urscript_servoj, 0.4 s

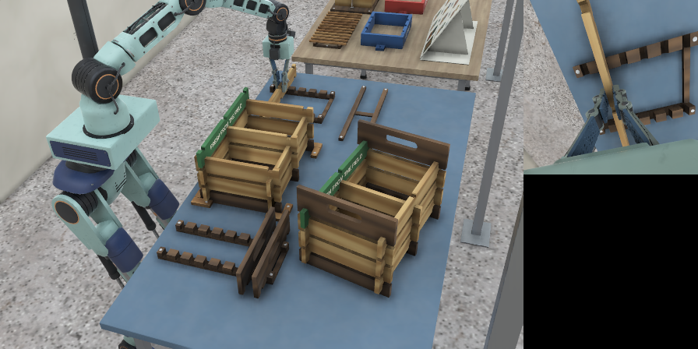R joints -65 63 -9 56 8 61 -34, 358 576 860, 1 0 -100, 100 1 1, 11. Torso joints 373. Base. Camera 1044 -1219 1944, -32 72 -61, 93 35 -7
servoj([-1.1267, 1.1050, -0.1506, 0.9773, 0.1426, 1.0569, -0.5952])
rq_move(234)
set_torso([0.373])
set_base([0.000, 0.000, 0.0000])

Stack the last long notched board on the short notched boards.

servoj([-1.1211, 0.9573, -0.1876, 1.0418, 0.1570, 1.1455, -0.6364])
rq_move(255)
